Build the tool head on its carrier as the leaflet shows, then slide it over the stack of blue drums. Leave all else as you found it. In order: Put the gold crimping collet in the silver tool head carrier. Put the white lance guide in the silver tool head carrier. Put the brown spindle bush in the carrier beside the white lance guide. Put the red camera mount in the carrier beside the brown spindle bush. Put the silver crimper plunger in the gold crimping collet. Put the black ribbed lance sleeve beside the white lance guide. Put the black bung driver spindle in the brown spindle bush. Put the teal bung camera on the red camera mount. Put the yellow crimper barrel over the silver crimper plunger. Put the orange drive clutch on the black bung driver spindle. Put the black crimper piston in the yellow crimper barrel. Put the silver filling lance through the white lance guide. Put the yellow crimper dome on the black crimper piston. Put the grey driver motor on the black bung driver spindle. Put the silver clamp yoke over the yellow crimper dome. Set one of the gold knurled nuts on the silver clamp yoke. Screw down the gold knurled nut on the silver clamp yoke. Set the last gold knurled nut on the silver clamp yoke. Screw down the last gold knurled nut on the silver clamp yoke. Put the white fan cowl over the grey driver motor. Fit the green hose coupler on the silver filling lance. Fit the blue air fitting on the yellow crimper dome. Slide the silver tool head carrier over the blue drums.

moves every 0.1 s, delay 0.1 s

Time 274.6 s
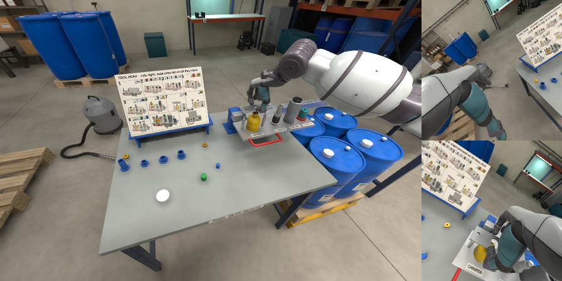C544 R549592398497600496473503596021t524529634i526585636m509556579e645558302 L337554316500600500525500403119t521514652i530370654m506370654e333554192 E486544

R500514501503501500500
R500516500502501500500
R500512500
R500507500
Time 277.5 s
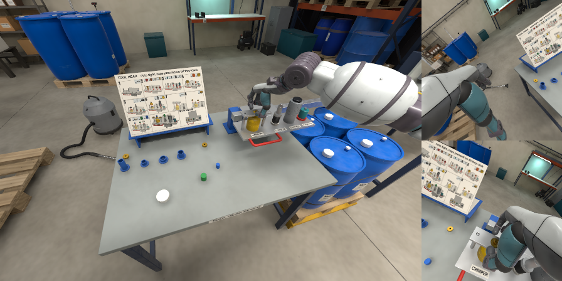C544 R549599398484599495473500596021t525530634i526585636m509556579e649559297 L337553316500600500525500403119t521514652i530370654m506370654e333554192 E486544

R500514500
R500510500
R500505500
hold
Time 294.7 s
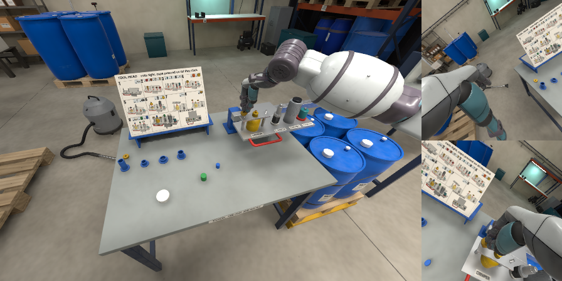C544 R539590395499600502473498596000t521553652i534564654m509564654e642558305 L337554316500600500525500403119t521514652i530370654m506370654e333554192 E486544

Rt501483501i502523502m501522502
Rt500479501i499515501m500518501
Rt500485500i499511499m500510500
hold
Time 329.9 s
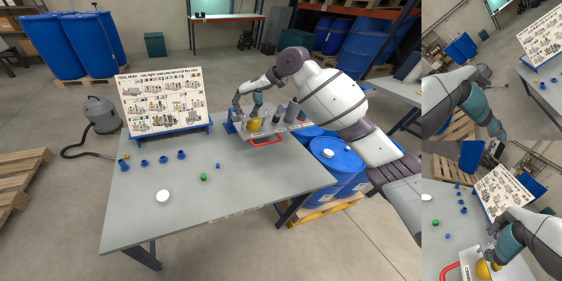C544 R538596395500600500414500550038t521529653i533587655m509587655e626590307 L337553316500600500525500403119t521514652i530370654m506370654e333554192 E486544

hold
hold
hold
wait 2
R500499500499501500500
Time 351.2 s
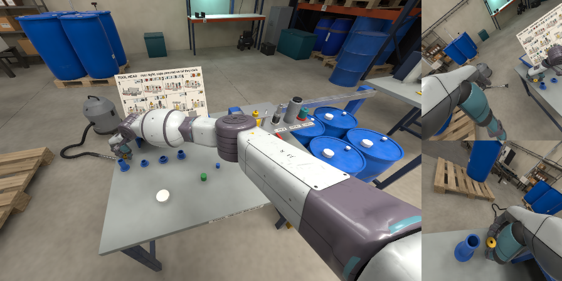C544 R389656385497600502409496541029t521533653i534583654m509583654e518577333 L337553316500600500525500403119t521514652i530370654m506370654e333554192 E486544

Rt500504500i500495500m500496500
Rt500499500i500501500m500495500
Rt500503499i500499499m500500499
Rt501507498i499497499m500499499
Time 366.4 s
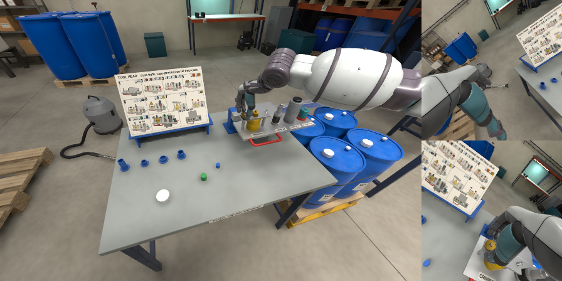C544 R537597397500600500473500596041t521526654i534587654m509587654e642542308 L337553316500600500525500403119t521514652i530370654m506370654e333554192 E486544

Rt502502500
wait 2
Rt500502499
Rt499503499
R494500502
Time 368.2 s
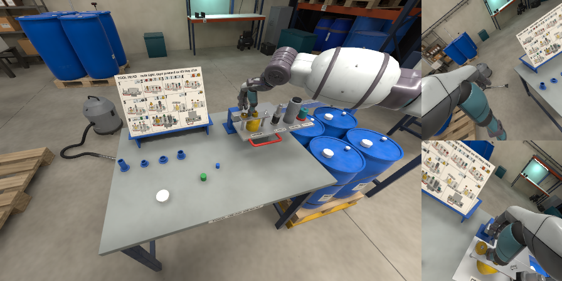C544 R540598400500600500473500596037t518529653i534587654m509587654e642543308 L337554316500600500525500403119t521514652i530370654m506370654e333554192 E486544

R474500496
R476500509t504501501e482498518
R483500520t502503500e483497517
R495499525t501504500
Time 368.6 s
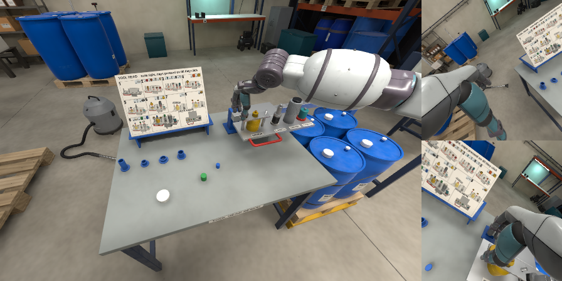C544 R532598399500600500473500596043t523524654i534587654m509587654e638543312 L337554316500600500525500403119t521514652i530370654m506370654e333554192 E486544

R509500525t499504500
R520499517t498503500
R527500502t497501500
R525500488t497499499
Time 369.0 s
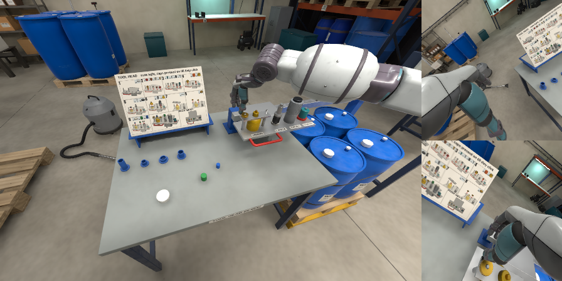C544 R534597408500600499473501596037t524530654i534587654m509587654e635542314 L337553316500600500525500403119t521514652i530370654m506370654e333554192 E486544

R515501477t497497500
R502501474t498495500e514497486
R490501475t500493501
R479500484t503494501
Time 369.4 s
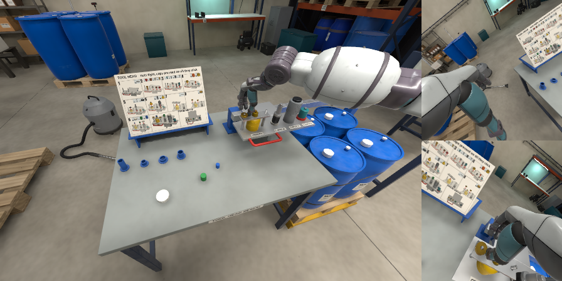C544 R541597401500600500473500596035t518532653i534587654m509587654e642542308 L337553316500600500524500403119t521514652i530370654m506370654e333554192 E486544

R474501495
R476500509t504501500
R483501520t503503500
R495501525t501505499
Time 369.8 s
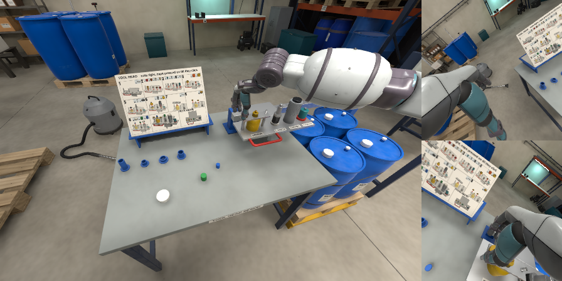C544 R532597399500600500473500596044t522523654i534587654m509587654e638543312 L337554316500600500525500403119t521514652i530370654m506370654e333554192 E486544

R509500525t500505499e496498504
R520499516t498504499e506497495
R527500502t498502500e514498487
R525500488t498500500
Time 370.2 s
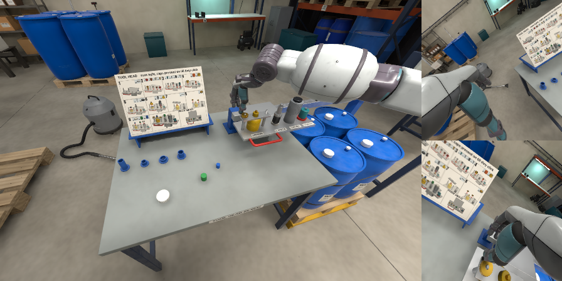C544 R534597408500600499473501596037t524530653i534587654m509587654e635542315 L337554316500600500525500403119t521514652i530370654m506370654e333554191 E486544

R516500477t498497501
R502501473t499495501
R489501476
R479500484t502496501
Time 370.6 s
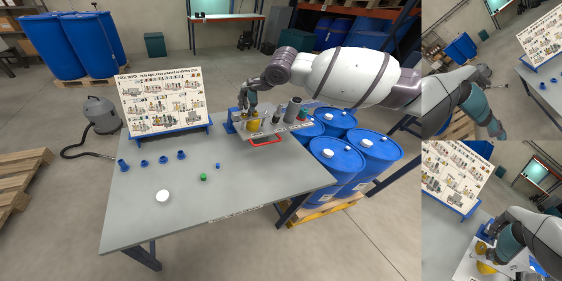C544 R540597400500600500473500596037t518530653i534587654m509587654e642543308 L337553316500600500524500403119t521514652i530370654m506370654e333554192 E486544

R474500495t504498501
R476500509t505501500e482497518
R483500520t503503500
R495500525t501505499
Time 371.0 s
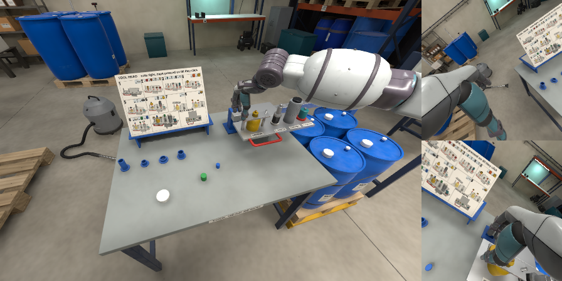C544 R531597400500600500473500596043t523524654i534587654m509587654e636542314 L337554316500600500525500403119t521514652i530370654m506370654e333554192 E486544

R509500525
R520500516t498503499
R527500502
R525500488t497500500
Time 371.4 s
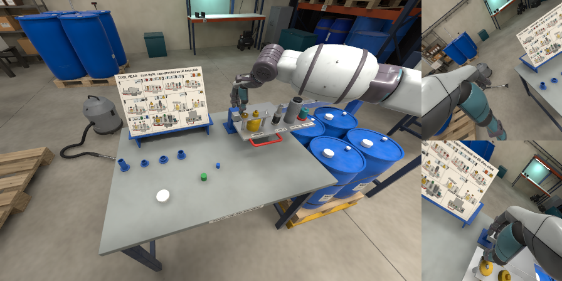C544 R534597408500600499473501596037t524530653i534587654m509587654e635542314 L337554316500600500525500403119t521514652i530370654m506370654e333554191 E486544

R515500477t497497501
R502500474t499495501
R490500476t501494501e505496495
R485500483t503495501
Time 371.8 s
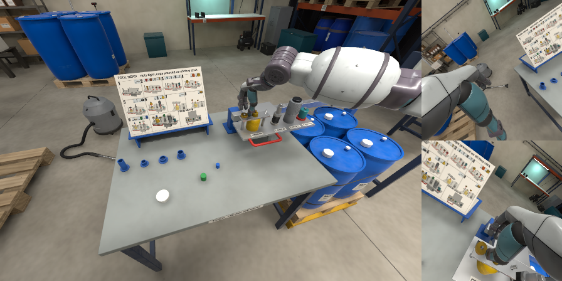C544 R541597401500600500473500596035t518532653i534587654m509587654e642543308 L337553316500600500524500403119t521514652i530370654m506370654e333554192 E486544

R490500492t504498501
Rt503500500
Rt502502500
Rt500503499
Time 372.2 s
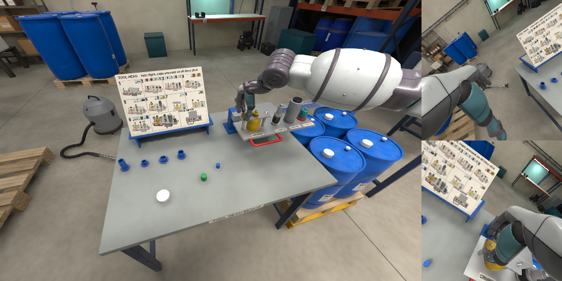C544 R537597397500600500473500596041t521526654i534587654m509587654e642542308 L337554316500600500525500403119t521514652i530370654m506370654e333554192 E486544

hold
hold
R501500496t499503500
R502500493500498500500
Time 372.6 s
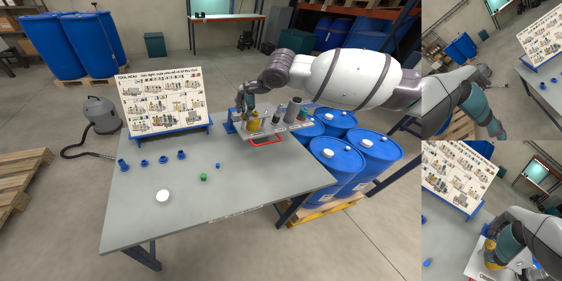C544 R537597397500600500473500596040t522527653i534587654m509587654e642542308 L337553316500600500525500403119t521514652i530370654m506370654e333554192 E486544

R502499495500485500500e509495491
R501499498500471500500t500499500e507494492
R501499501500465501500t500499500
R501501501500464501500
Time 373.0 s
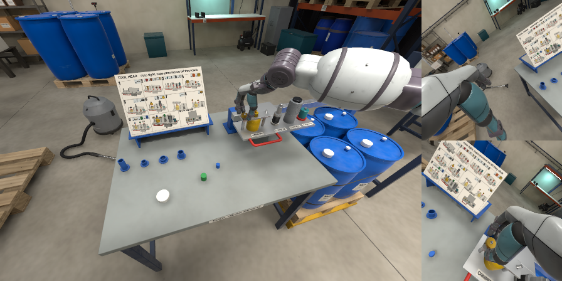C544 R538597395501600500453500588037t521530653i534587654m509587654e644541305 L337554316500600500524500403119t521514652i530370654m506370654e333554192 E486544

R501501501500465501500
R500499501500470501500
R499499501499483501500
R499499501499494501500
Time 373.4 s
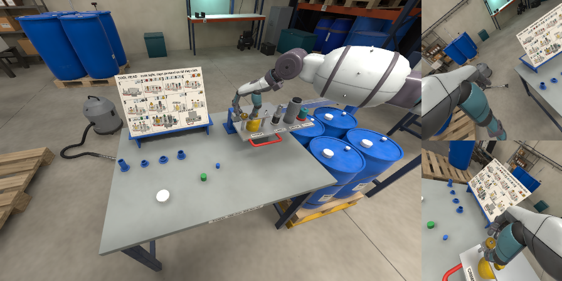C544 R538598395501600501416500555038t521529653i534587654m509587654e644543306 L337554317500600500525500403119t521514652i530370654m506370654e333554191 E486544

hold
hold
Rt500503500i500498500m500498500
Rt500505500i500496500m500495500
Rt500505500i500496500
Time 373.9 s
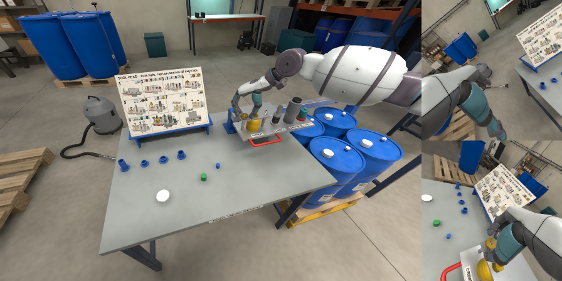C544 R538597395500600500413500550037t521529653i534586654m509587654e643543306 L337554317500600500525500403119t521514652i530370654m506370654e333554192 E486544

Rt500505500i500496500m500495500
Rt500504500i500496500m500495500
Rt500499500i500496500m500495500
Ri500495500m500495500
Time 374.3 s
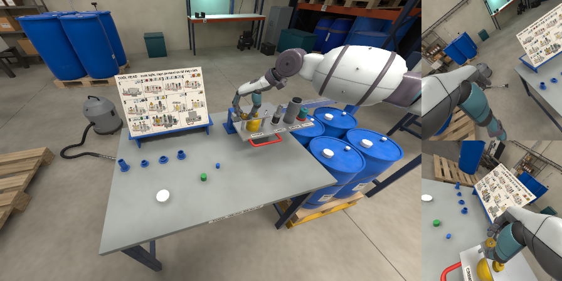C544 R538597395500600500414500550025t521535654i534580654m509580654e643543306 L337554317500600500525500403119t521514652i530370654m506370654e333554192 E486544

Ri500495500m499500500
Ri500495500m500501500
Rt501508498i499497499m500496498
Rt502519495i499493497m500491496
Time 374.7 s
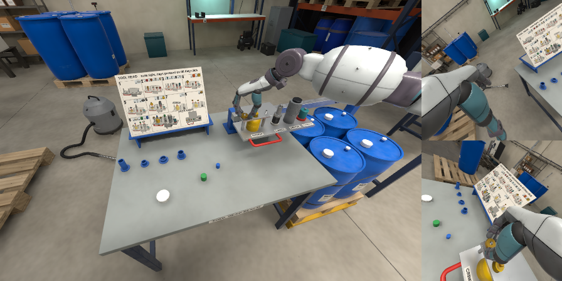C544 R538597395500600500413500550025t521533653i534576655m509579655e643543306 L337554317500600500525500403119t521514652i530370654m506370654e333554192 E486544

Rt502519495m499491497
Rt502520495i498491497m499490497
R500500500500504500500
R500500500500517500500t502520494i498490497e505493495
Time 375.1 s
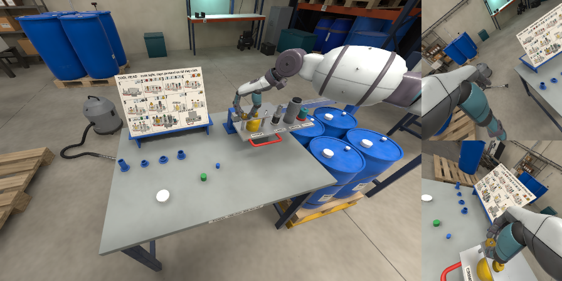C544 R538598395500600500414500551020t522536653i534576654m509577654e643543306 L337554317500600500525500403119t521514652i530370654m506370654e333554192 E486544

R500501499500529499500
R500501499500534499500t501522493i499489496m500489495e504501496
R500501499500536500500t502525492i498487496m499488495e499517500
R500501499500538500500t502528491i498486495m499486494e495527504
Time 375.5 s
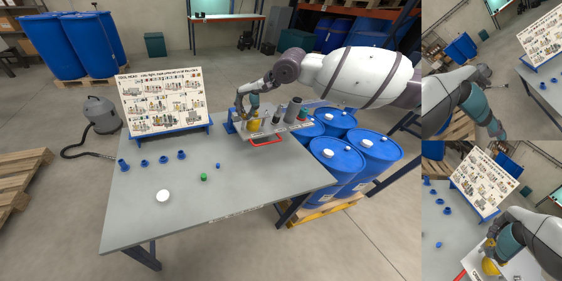C544 R538597395500600500442500581020t521536653i534576654m509577654e645541305 L337553316500600500525500403119t521514652i530370654m506370654e333554192 E486544

R500501499500541499500e486529512
R500501500500545499500
R500501500500539499500
R500501500500521498500
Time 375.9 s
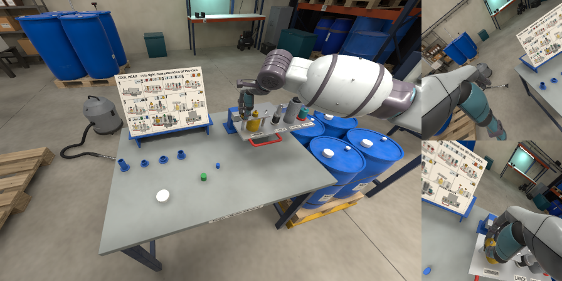C544 R538597395498600500506500600019t521537653i535576654m508576654e638552311 L337554316500600500525500403119t521514652i530370654m506370654e333554192 E486544

R500501500500506498500
hold
hold
R500501500499521500500
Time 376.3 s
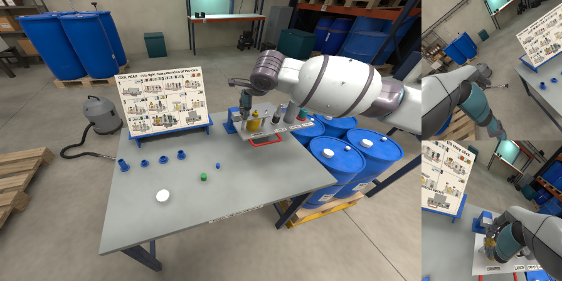C544 R538597395500600500511500599019t521537653i535576654m508576654e637552312 L337553316500600500525500403119t521514652i530370654m506370654e333554192 E486544

R500501500499543500500
R500502501499551499500e457508533
R499502501499548498500e457497532
R500501500500531498500e472491521
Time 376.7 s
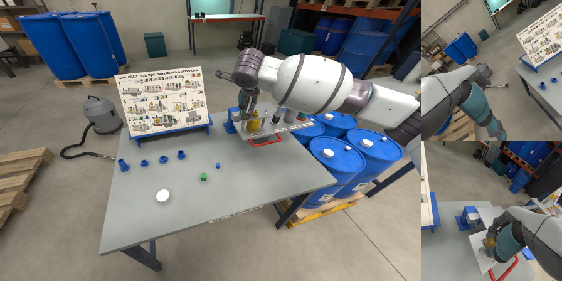C544 R538597395498600500570501572018t520537653i535576654m508575654e622554324 L337554316500600500525500403119t521514652i530370654m506370654e333554192 E486544

hold
hold
R501501501499500499500
hold
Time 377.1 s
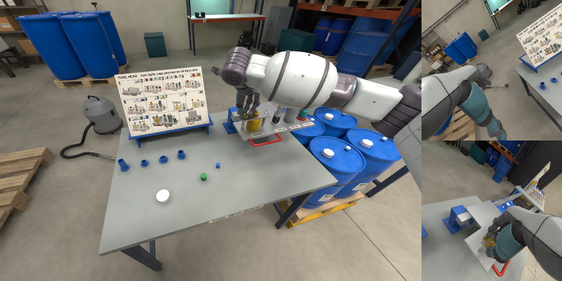C544 R538597395499600500577500564018t520537653i535576654m508576654e619553326 L337553316500600500525500403119t521514652i530370654m506370654e333554192 E486544

hold
Rt504521494i497489497m500490496
Rt501507498i499496499m500496499
Rt500499500i500501500m500501500
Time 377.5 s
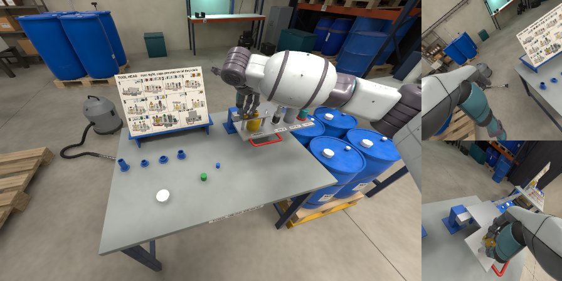C544 R538597395500600500577500564019t520537653i535576654m508576654e619553326 L337553316500600500525500403119t521514652i530370654m506370654e333554192 E486544

hold
Ri500501500m500501500
R500501500t500500499i500501500m500502500
Rt500498500i500503500m500504500
Rt500494500i500508500m500510500
Rt501493500i499510500m501513500
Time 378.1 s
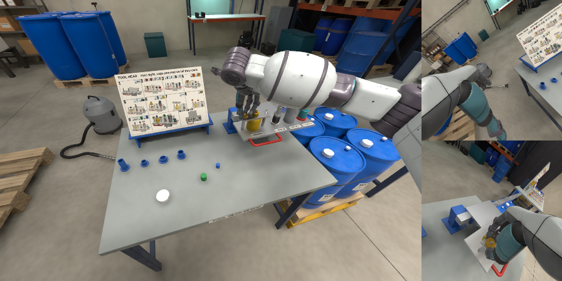C544 R538597395500600500577500564025t520533653i535579654m508578653e619553326 L337553316500600500525500403119t521514652i530370654m506370654e333554192 E486544

Rt501496500i499506500m501514501
Rt501499500m501512502
Rm501510502
hold
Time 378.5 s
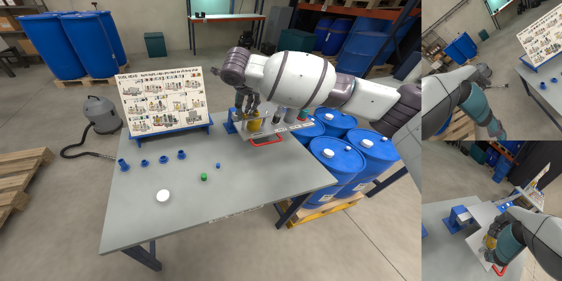C544 R537597395500600500577500564039t521528653i534587654m509588653e619553326 L337553316500600500525500403119t521514652i530370654m506370654e333554192 E486544

Rm500507502
R502501500500497501500
R502502500500479501500
R503502500500460501500m499505502e536493475
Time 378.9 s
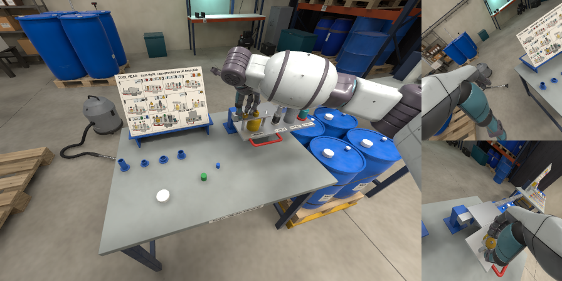C544 R537597395500600500568500573041t521528653i534587654m510592655e622552324 L338554316500600500525500403119t521514652i530370654m506370654e334553192 E486544

R503501500500450501500
R502499499500448502500m500497500e541492466
R500499499501450502500m500495499
R500499500501453502500m500495499
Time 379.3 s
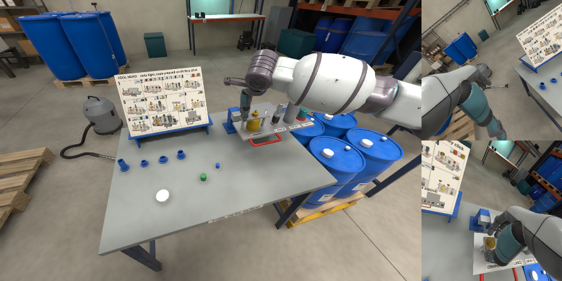C544 R538597395502600499510501599041t521528653i534587654m509592655e634550315 L337553316500600500524500403119t521514652i530370654m506370654e333554192 E486544

R499500503501468502500
R497500507501487503500
R489500508500497502500m500499500e493498507
R480500508
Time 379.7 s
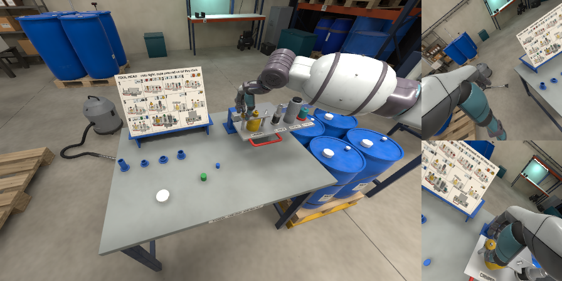C544 R536598397500600500473500596041t520526653i534587654m509588655e640549309 L337553316500600500525500403119t521514652i530370654m506370654e333554192 E486544

R480499514t501503500
R486501522t501506500
R499500526t500506500
R513500525t499505500
